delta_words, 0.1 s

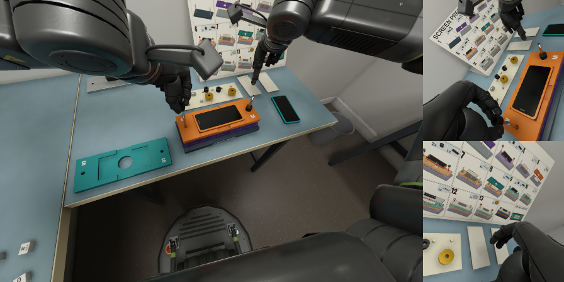R 159 289 422, 0 100 0, 28 0 96, 65, tips 15 6 125, 24 87 126, 7 87 125, -10 40 66, -21 39 59. L -62 251 238, 0 100 -1, -25 -1 -97, 13, tips 14 -32 125, 23 -59 125, 6 -60 125, -10 -42 57, -22 -42 52. Base. Camera 401, 4 87 49, 100 -4 0

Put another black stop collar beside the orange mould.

R right 5 down 9 away 22 cw 10 close 1t500500500i500500500m500500500r500500500l500500500 L right 0 close 13t501492498i499503499m500505498r500500500l501501501 B500500500
